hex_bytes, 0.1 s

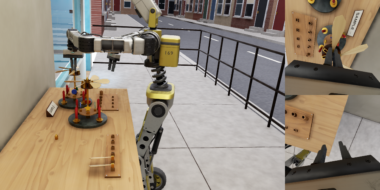R -212 458 1886, -17 98 -12, -59 0 81, 40. L -395 384 1519, 1 100 -5, -99 0 -12, 5. Base. Camera 610, 2 33 95, 100 -5 0

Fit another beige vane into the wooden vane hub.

800800800800800800A23800800800800800800D1D800800800
